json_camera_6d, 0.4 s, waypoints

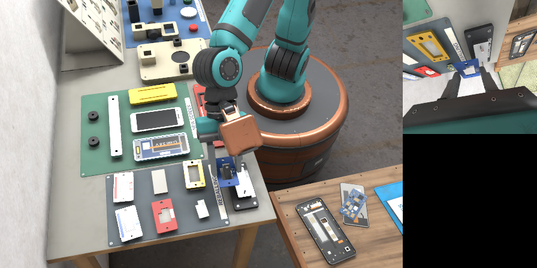R 56 77 832, 10 96 26, 98 -14 12, 45. Camera 772, 0 -62 -78
{"arm": {"position": [0.056, 0.077, 0.832], "rotation": [-0.149, -0.243, 0.959, 0.984, -0.135, 0.119], "gripper": 0.045}}

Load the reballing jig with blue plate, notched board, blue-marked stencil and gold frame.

{"arm": {"position": [0.093, 0.087, 0.842], "rotation": [-0.157, -0.240, 0.958, 0.980, -0.155, 0.122], "gripper": 0.040}}
